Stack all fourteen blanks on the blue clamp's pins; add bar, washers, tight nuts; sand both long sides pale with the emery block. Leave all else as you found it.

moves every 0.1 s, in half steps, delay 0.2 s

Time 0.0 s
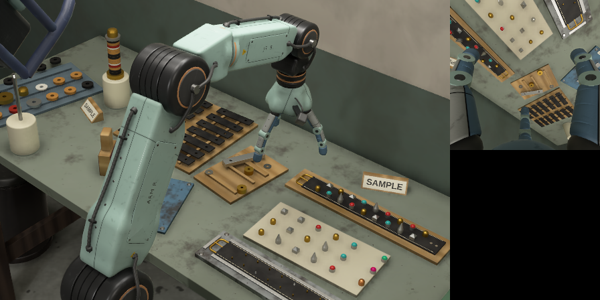C535 R539722582500600501405500530142t500418647i571541647m429541647e484648516

hold
B500501500
B501503499
B503505498
B504508496
B505511495
B506514494
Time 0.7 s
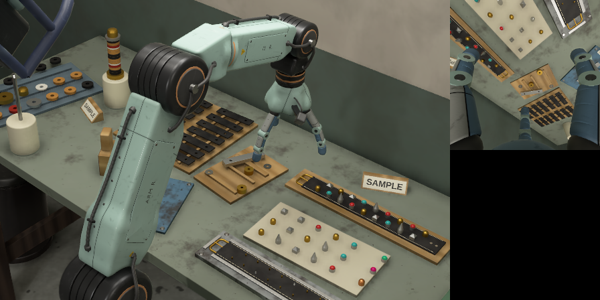C535 R539722582500600501405500530142t500418647i571541647m429541647e483648517

B507517494
B509519493
B510521491
B511523490
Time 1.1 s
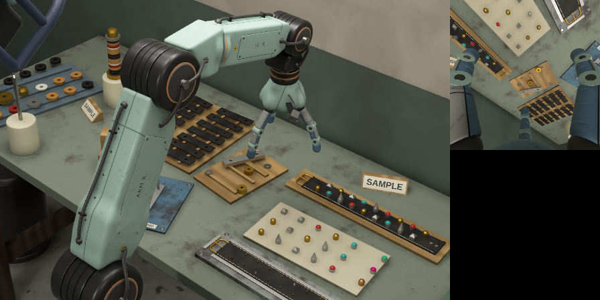C535 R535722586500600501405500532142t500418647i571541647m429541647e477648522

B511525490
B512528489
B514530488
B515531487
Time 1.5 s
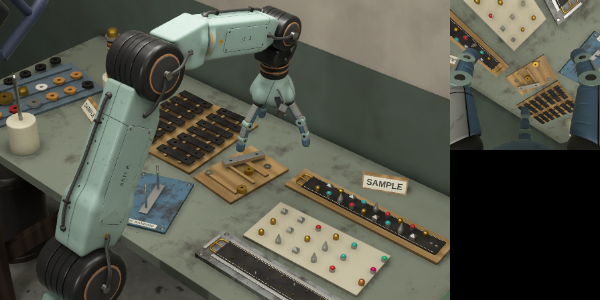C535 R530722591500600501406500534142t500418647i571541647m429541647e471648528

B515533486
B516534486
B516536485
B517537485
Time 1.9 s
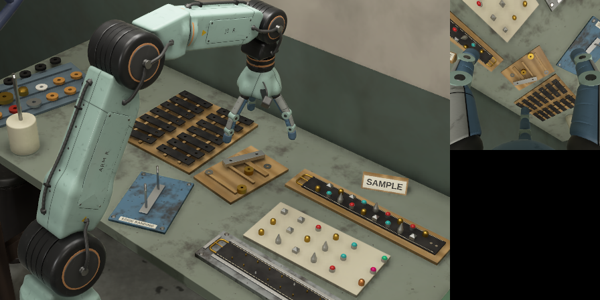C535 R523722598500600501408500538142t500418647i571541647m429541647e462648538

B517537485
B518538484
B518538484
B518540484
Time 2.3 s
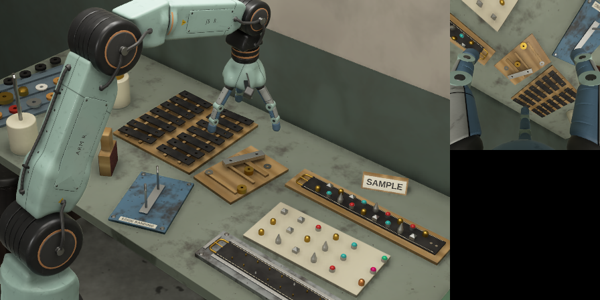C535 R514722608501600501410500543142t500418647i571541647m429541647e449648553

B518540484
B518539484
B518539484
B518539484
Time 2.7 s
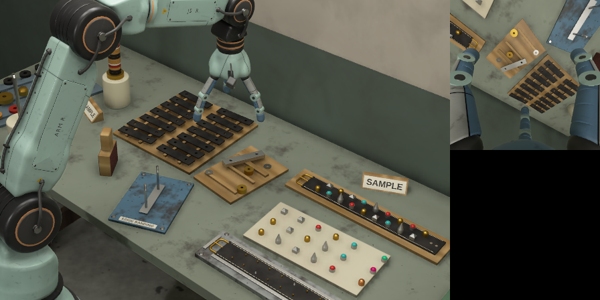C535 R507722617501600501412500547142t500418647i571541647m429541647e441648563

B518539484
B518538484
B518537484
B516535486
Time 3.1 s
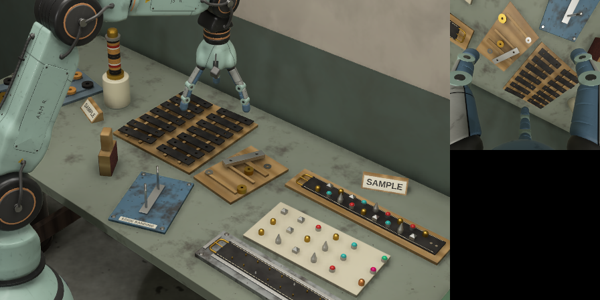C535 R500722627501600501414500551142t500418647i571541647m429541647e431648576

B516535486
B515534486
B514531487
B514529488
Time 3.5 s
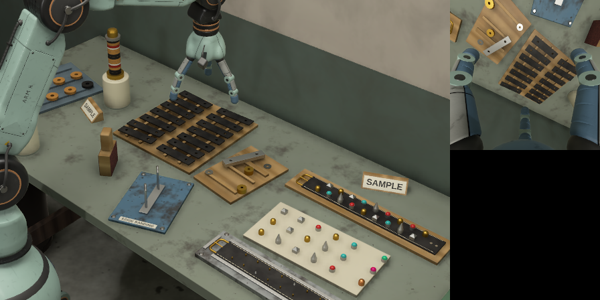C535 R494722637501600501416500555142t500418647i571541647m429541647e422648589

B513527489
B512525490
B510523491
B509521491
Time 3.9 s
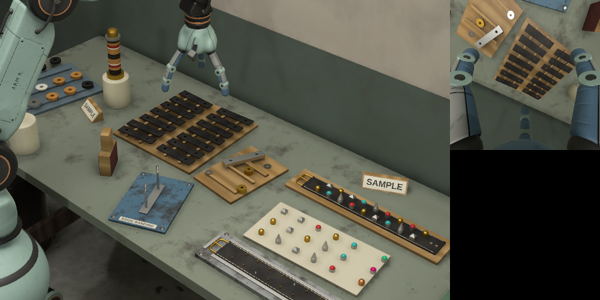C535 R489722646501600501418500558142t500418647i571541647m429541647e416648600

B508519492
B507516493
B506513495
B505510496
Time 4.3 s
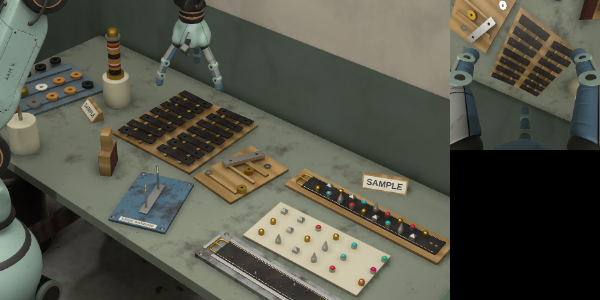C535 R485722652501600500420500560142t500418647i571541647m429541647e410648610

B504508497
B502506498
hold
hold
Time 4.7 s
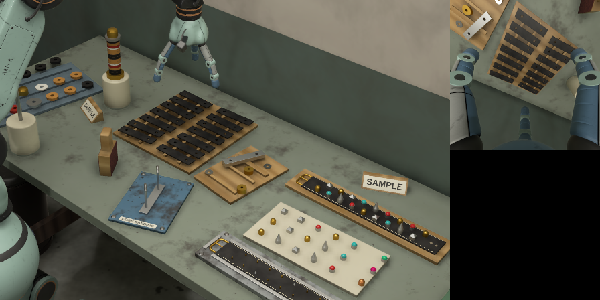C535 R484722655501600500421500561142t500418647i571541647m429541647e409648612

hold
hold
hold
hold
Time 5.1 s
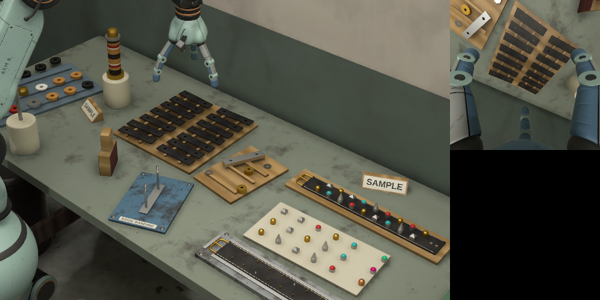C535 R483722655501600500421500561142t500418647i571541647m429541647e408648613

hold
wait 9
R499510496500510500500t500508500i493496500m507496500
R496518493500520500500t500512500i490494500m510494500
R496520491498524500500t500511500i490495500m510495500
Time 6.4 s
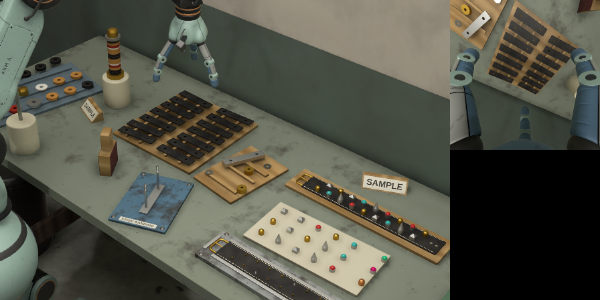C535 R483723655501600500421500562142t500418647i571541647m429541647e408648613

R498520492498522502500t500508499i491495499m509495499
R498522492500522502500t500506500i491495500m509495500
R496524491500524500500t500505500i491494500m509494500
R496520491500524498500t500506500i490494500m510494500
